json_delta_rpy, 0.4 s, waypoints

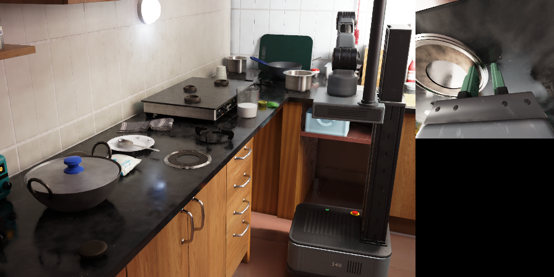R 89 -491 15, 0 0 -100, 100 -9 0, 26. Base. Camera 38 2237 672, 28 -90 -34, -95 -30 0

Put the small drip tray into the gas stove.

{"arm": {"position": {"x": 0.8, "y": 0.7, "z": -0.5}, "rotation": {"roll": 0.1, "pitch": 0.3, "yaw": 0.1}, "grip": 0.00}}
